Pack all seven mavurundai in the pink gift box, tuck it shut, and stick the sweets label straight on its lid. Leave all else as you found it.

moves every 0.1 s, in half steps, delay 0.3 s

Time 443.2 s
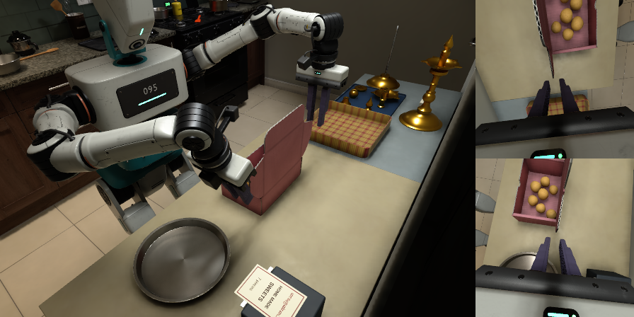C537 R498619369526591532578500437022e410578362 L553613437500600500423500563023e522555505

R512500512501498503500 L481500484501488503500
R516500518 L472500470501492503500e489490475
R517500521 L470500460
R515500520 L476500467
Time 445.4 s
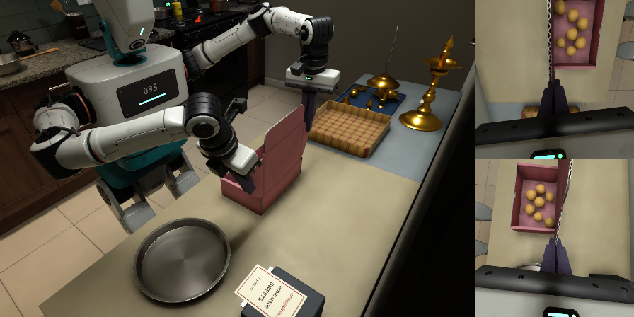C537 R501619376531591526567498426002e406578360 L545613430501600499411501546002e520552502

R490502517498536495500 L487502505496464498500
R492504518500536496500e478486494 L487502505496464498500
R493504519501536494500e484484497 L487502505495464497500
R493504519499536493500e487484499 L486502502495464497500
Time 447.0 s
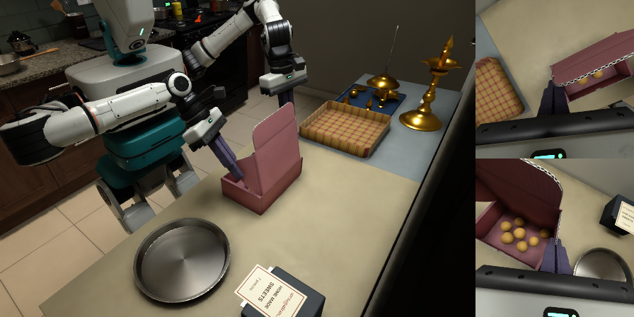C537 R497622392551582472459495409002e406568363 L533615432516598487420505441002e516545515

R500514515492526479500 L483510503481474489500e500502529
R499518513491520476500 L482514505480478486500e503504532
R495522511486512474500 L482518510478488481500e506514536
R492524507479502473500 L485520513479498475500
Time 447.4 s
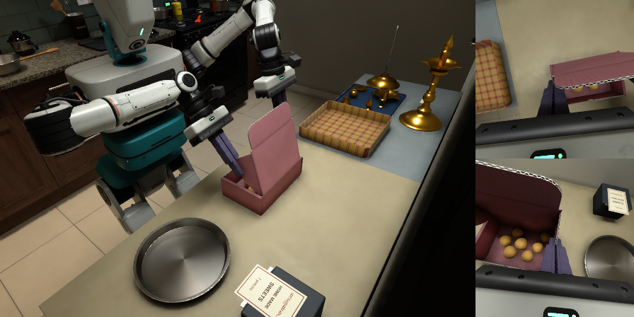C537 R497624395552574458437499422002e414567368 L530616431524595480436500423002e516545520

R492524503475492478500e517508510 L487522514484508473500e504514528
R489520499476486485500 L491518511490512473512e515526520
R494512499485490493500 L495512506496510485500
L499504502
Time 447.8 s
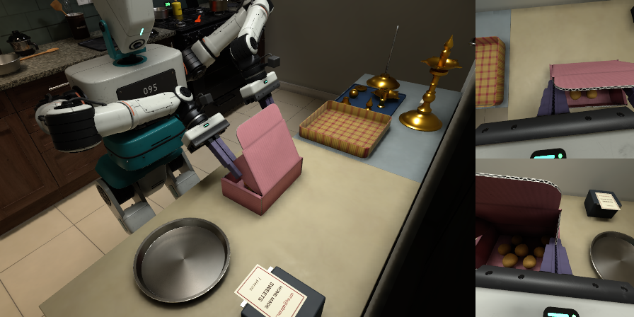C537 R496628397563555446434503425002e419569371 L527620434542584466441497420002e517548528

R500502500
L499496502503500503500
L485476513507500508500
L475456526513500515500
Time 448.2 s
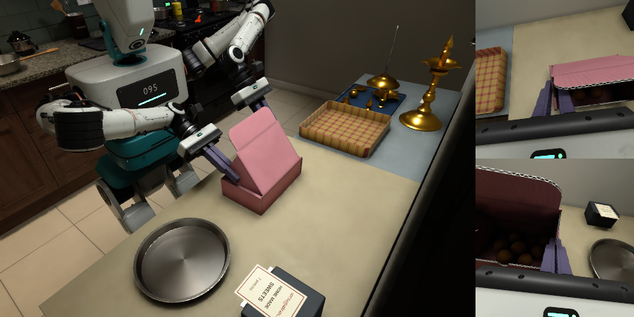C537 R495630397569547445438499422002e419570371 L526622435548578461436501423014e519550530

L490460537517510515500
L511474543522520510500
L522480532523526506500
L523480513522530504500
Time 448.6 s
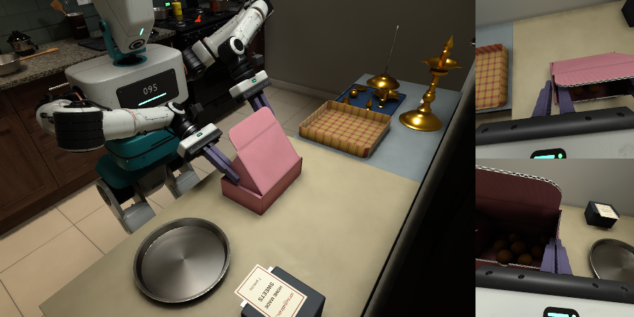C537 R495630397569547445438499422002e419570371 L522616439542584466435501424014e517549534

L521478498521532503500
L519474491519532502500
L519474487517532501500
L517474486517532501500
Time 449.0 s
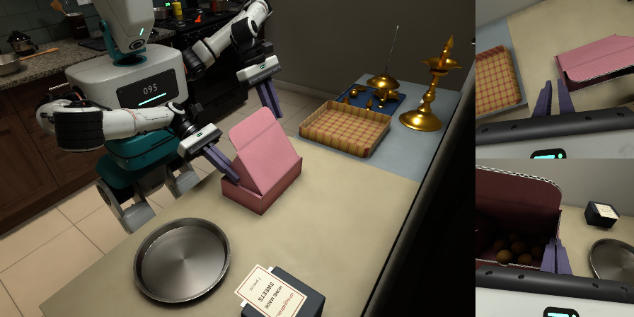C537 R495630397569547445438499422002e419570371 L527611444531591473420510440014e518551536

L514476484518532499500e498482466
L511478481516532499500e497482463
L505482476513534500500e498488462
L497486472513534500500
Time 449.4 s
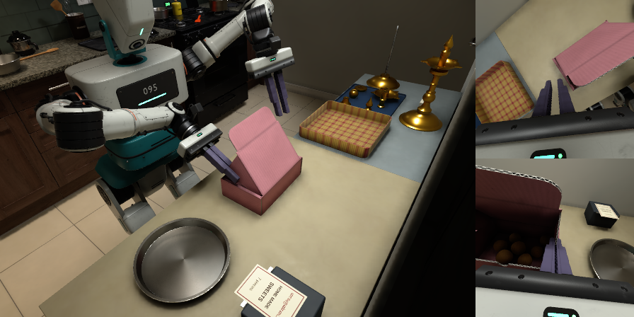C537 R495630397569547445438499422002e419570371 L531605441524595479408515464014e518549529

L491490467512534499500
L486492463510536498500
L483494461508536497500
L482494463508534497540
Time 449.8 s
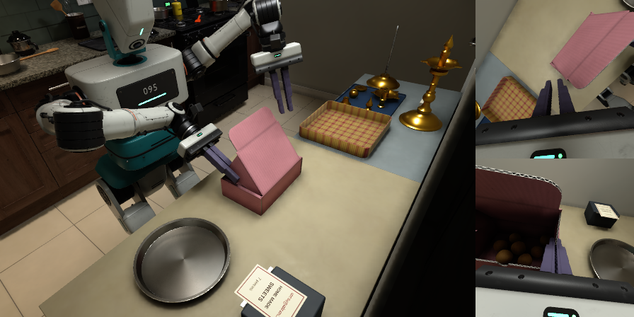C537 R495630397569547445438499422002e420570371 L531601436519597484402518490014e517546520

L481494465510534498540
L478494466510536498540
L478494468507536499540
L476494471507536499525
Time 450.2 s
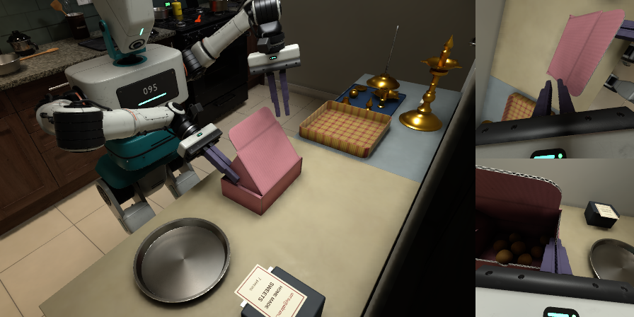C537 R495630397569547445438499422002e419570371 L527600428517598486404519519014e517546510

L473494472507536499500
L471496476505534498500
L470502488505526498500e491494485
L469510501504518500500e495494496
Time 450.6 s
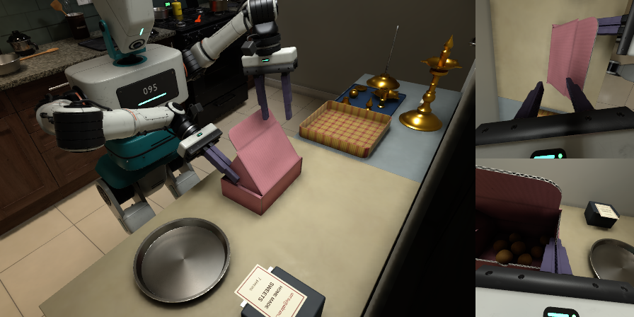C537 R495630397569547445438499422002e419570371 L522598421514598488413518546058e515545502

L471518511503510503500e502500505
L475528515503502503500
L483536514505500504500
L489544510506500507500
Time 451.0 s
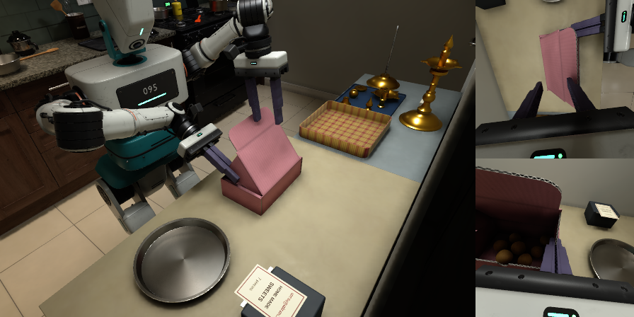C537 R495630397569546445438499421002e419570371 L515599419513599490423517562057e514545500

L496548505507500510500
L503548499507500510500
L509544495508500510500
L512540492508498510500
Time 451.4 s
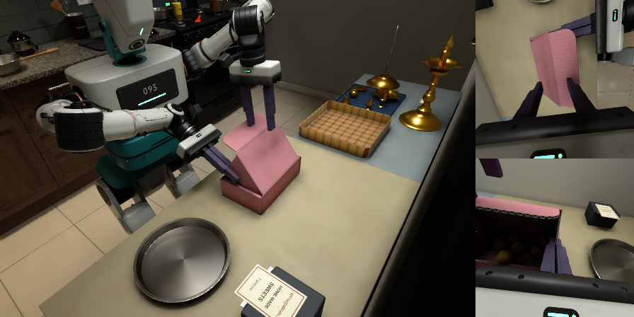C537 R495631397570546445438500421002e419570371 L512606421509599492423512563057e516548500

L513538491508498510500
L513534491508500510479
L511522494
hold
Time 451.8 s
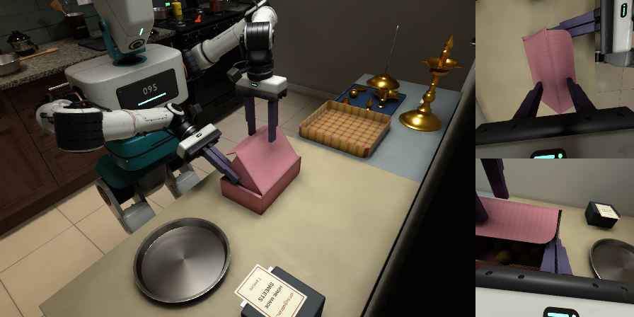C537 R495630397570546445438500421002e419570371 L513614420501600499422501563058e518552495

hold
hold
R499502502500500500500
L498502499502500501500
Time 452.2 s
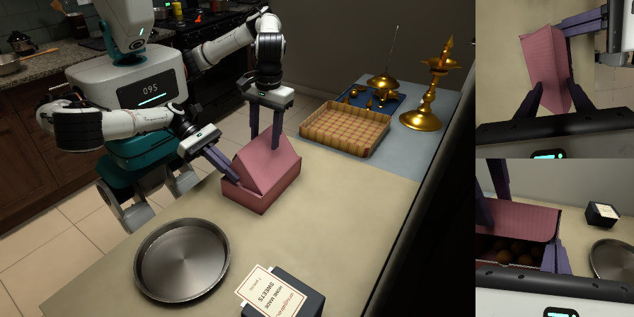C537 R495630397569547445438499421002e419570371 L514617419497600502423496563053e518554493

hold
L500502500502500501497
hold
hold
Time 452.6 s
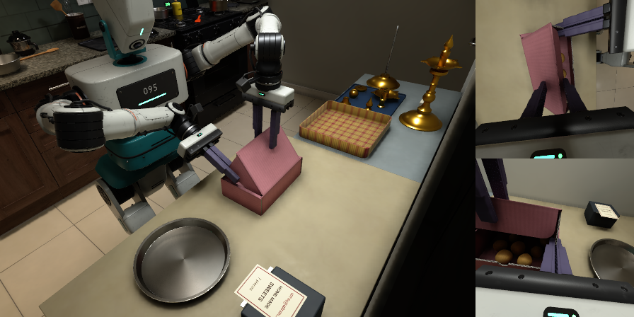C537 R495630397569546445438499422002e420570371 L515617419498600502423497563039e518554493

R500502500502500501512
hold
hold
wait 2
R500498500500500500500
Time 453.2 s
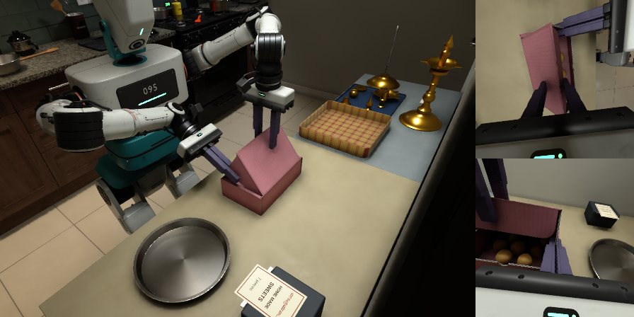C537 R495630397569546445438499422002e419570371 L515617419497600502423497563038e518554493

R493498506503500503500
R478498519507500510500
R468498527510502516500
R465498528513502519500
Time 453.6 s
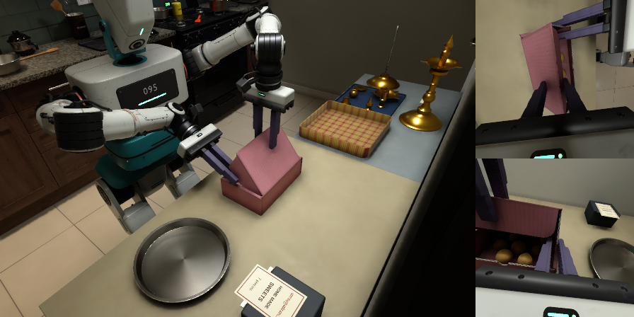C537 R495631397569547445438499422014e419570371 L515617419497600502423497563038e518554493

R468498521517500521500
R476498509517500521500
R475496486510496522500 L497508503494498495500
R466490454499486522500e432482462 L490518508486498483500
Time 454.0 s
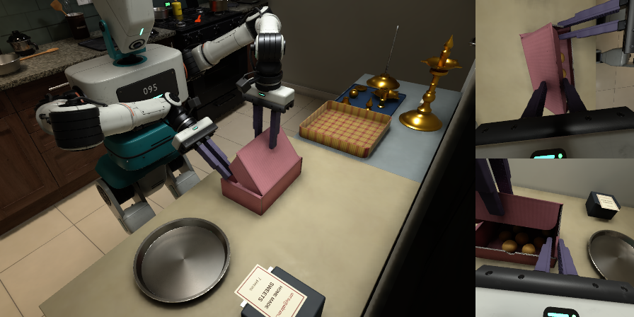C537 R488630403562560449438498422014e417568370 L515617419497600502423497563038e518554493

R473484435487480518514 L486526511481500474500
R496480432477478516500 L486530511479500473500
R515480434474478514500 L489530510479500475500e499484541
R519480434472480513500 L491532509479500475500
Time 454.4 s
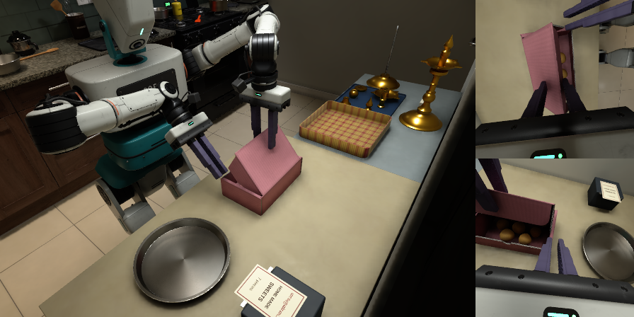C537 R482628397555571455444491418014e405565363 L513619420507600495422509562038e519552500

R519478434472480513500 L491532509479500473500
R519478434472478513500 L492534507479500475500
R519480434470478513500 L492526507489500486528
R519480436470478513500e475488497 L492514507507500508500
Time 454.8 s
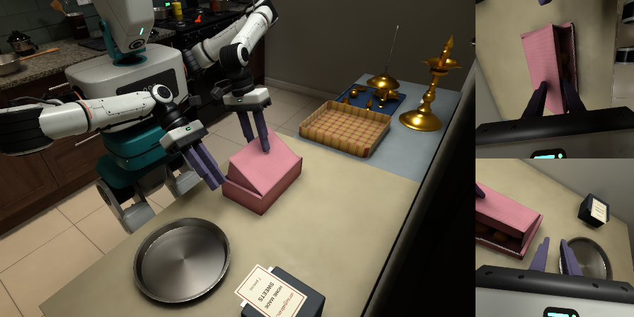C537 R484624382554568450460469414028e397562361 L511626422528593477428537558038e518549507

R516484437472480513500e475488497 L486510511520500524500
R515490439473480512500e477496494 L483508514521500527500
R514498440473478512500 L481506513517500521500
R509502442470478513500 L487506509513500515500
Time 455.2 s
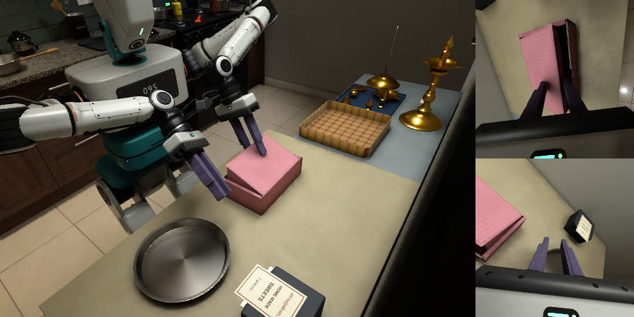C537 R488619367556562445479447418028e391560360 L509630424533591474429542557062e519550507

R507508446470478513500 L491514505507500510500
R507514446473480512500 L493526506
R505520447473480512500 L494530504
R503522451472478513500 L497526503
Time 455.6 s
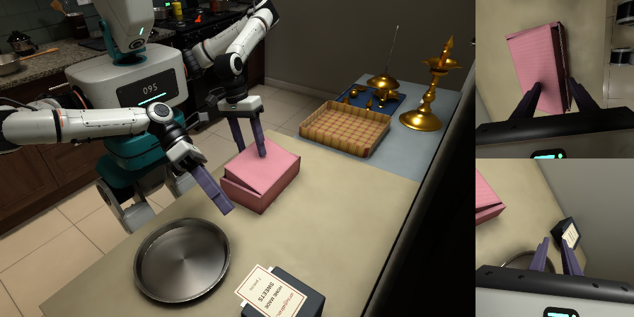C537 R491619354560555442498429430028e387562358 L506631426520597484425526560066e520551505

R505524452472478513500e483508494 L497518501
R506526448473478512500 Le497498497
R506528448473478512500e487528490 L499504502
R509534447472480513500e486548483
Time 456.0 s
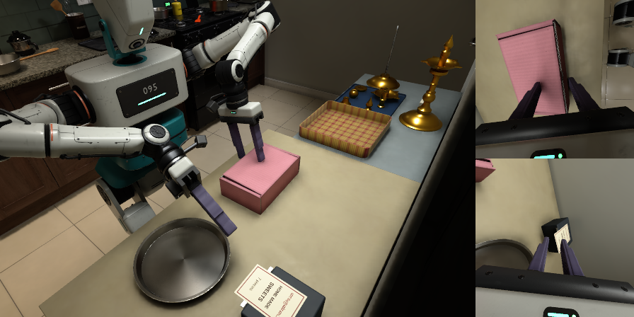C537 R492623343564549441516416448028e383564356 L505636427519597484424525560067e521553505

R508528459478484510500e489544486
R502514481
hold
R500500500500500500500
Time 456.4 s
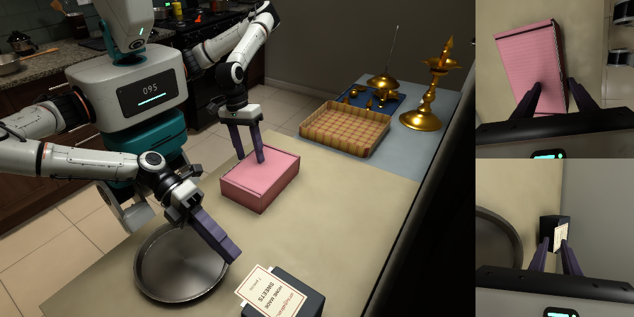C537 R494630331569543442532410470028e380572353 L505637427519597484424525561066e520552505

L500502500502500501500
hold
hold
R517504486 L504462500
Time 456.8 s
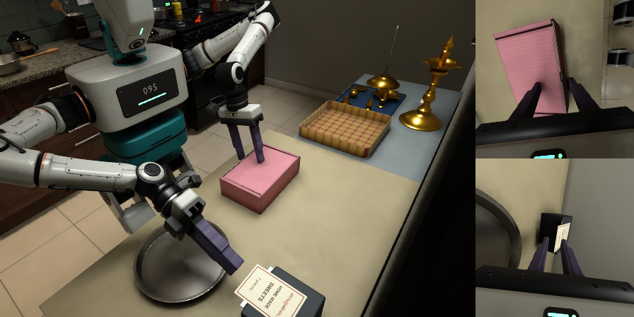C537 R494631330570542442533409473028e379573353 L505637427519597484424525561066e520552504

R532506473 L512428503501500503460
R531504475 L538432509501500503460
R524500482500500500472 L566456515502500501460
R513496491 L582476518502498501460
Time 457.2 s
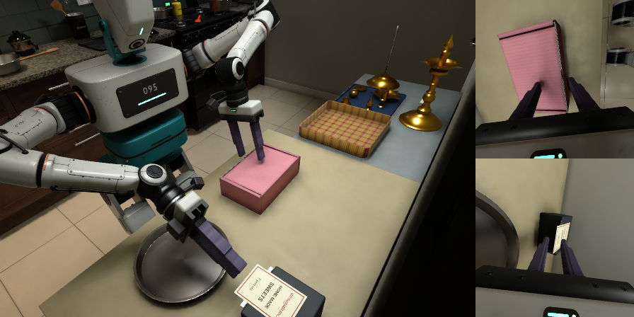C537 R497632327570542442533409473028e382573353 L506629427518597485424524561066e520551507

R506494496 L586486520501498503460
R501492498 L587488521e507514528
R500492500 L582490518502498501500
L550492512
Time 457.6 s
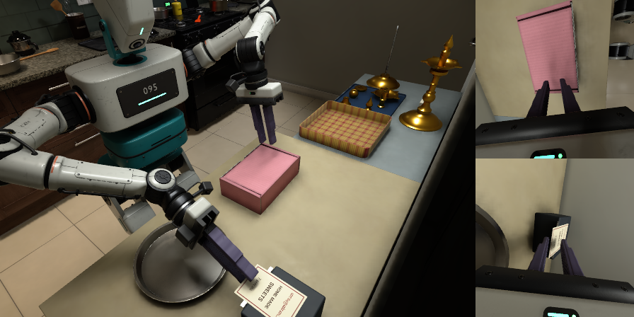C537 R501631324570543442533410473009e385573354 L522622431516598486423522561023e522554515

L515498505
hold
hold
hold
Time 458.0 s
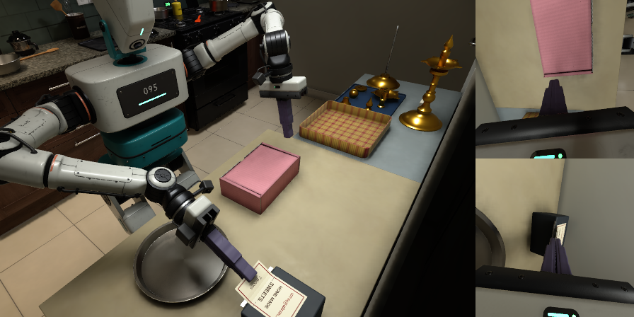C537 R501630324570542442533409473000e385573354 L534621434516598487423520560000e523555518

hold
R497468501
R498434504e489456510
R498422510e491450514
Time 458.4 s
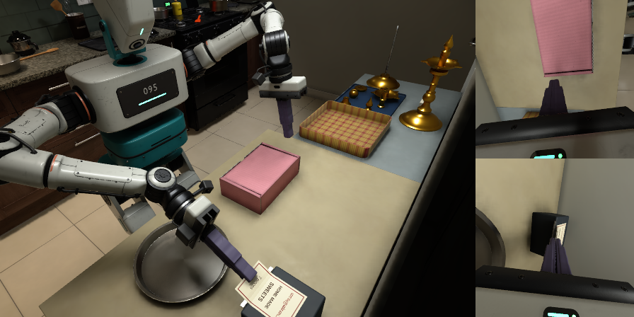C537 R501630324570542442533409473000e385573354 L534621434516598487423521560000e523555518

R503430521e496458514
R511456552e513468515
R518480585e530474516
R522492600e544480518
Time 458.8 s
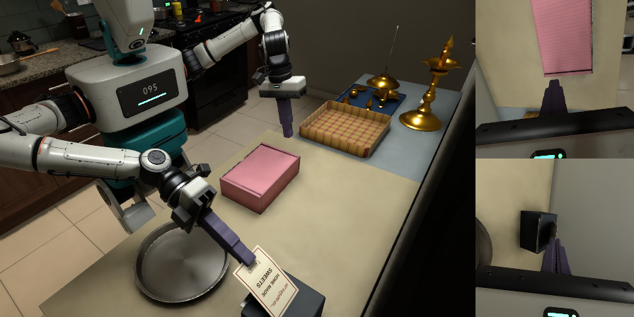C537 R501615326570542442533409473000e383564356 L534621434516598487423521560000e523555518

R521496602500498500500e550482521
R517498602e551484523
R515498602e555484528
R514500603e560486532
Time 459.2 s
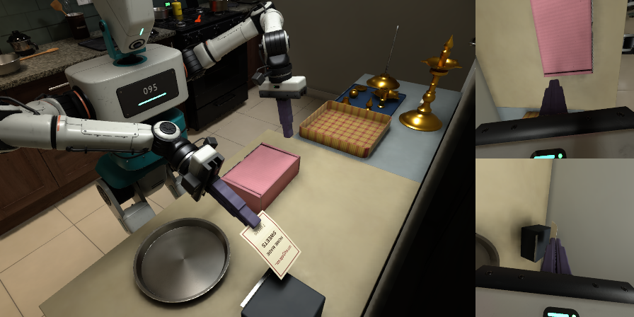C537 R505612347570542443533409473000e391559360 L534621434516598487423521560000e523555518

R511502604e560486537
R508504603e560488541
R505504604e559490545
R501506604500498500500e560494547
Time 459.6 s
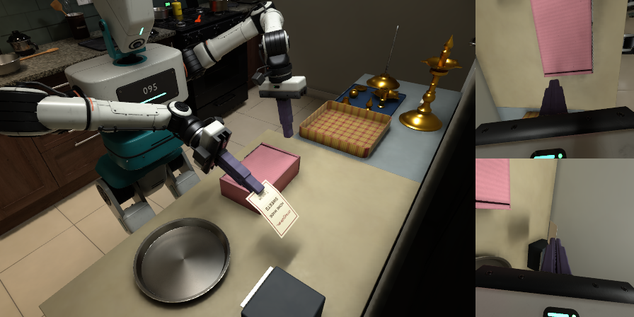C537 R508612370570542443533409473000e404556367 L534621434516598487423521560000e523555518

R499508603e558496551
R499510603e559498558
R499510603
R497508602
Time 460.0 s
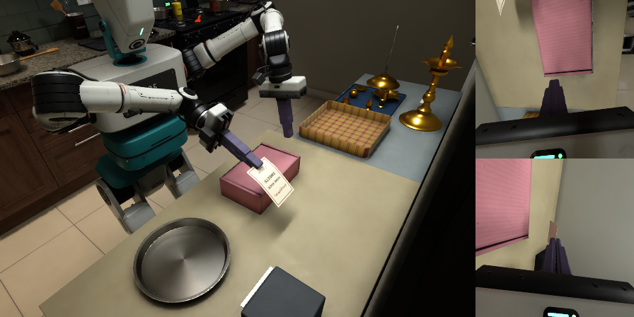C537 R509613393571542444533409474000e418554378 L534621434516598487423521560000e523555518

R498508596500498500500
R499506559
hold
hold
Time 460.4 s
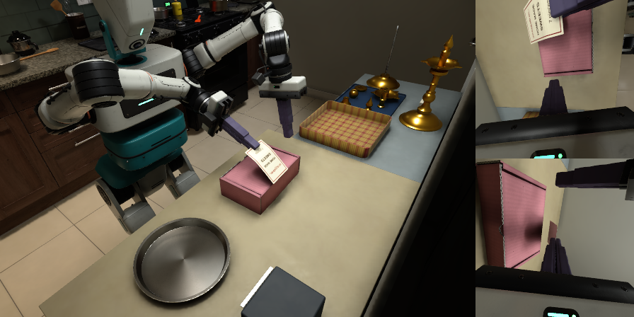C537 R508615416571542444533409474000e430555393 L534621434516598487423521560000e523555518

hold
R499516502 L490504478
R497530503 L479508455
R490534507 L472510445
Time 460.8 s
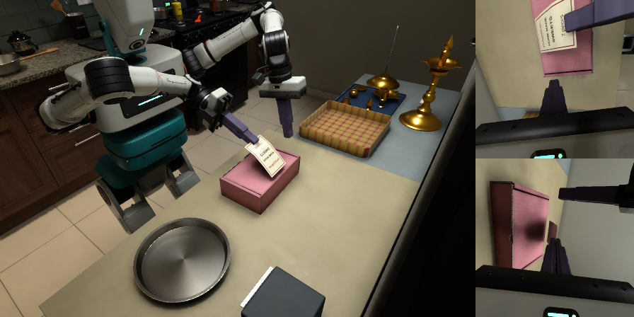C537 R508616418571542444533409474000e431555394 L534621434516598487423521560000e523555518

R485532513 L473508448
R485532513 L475510449
R487534509 L473510448
R490530507 L473510448e485494447
